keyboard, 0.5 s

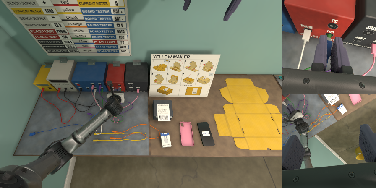R 172 180 355, 0 100 0, 90 0 -43, 94. L -150 702 408, -5 52 85, 100 0 5, 11. Base. Camera 823, 0 88 48, 100 0 0

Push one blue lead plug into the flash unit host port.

L> d5 f9 w20 e2 x11
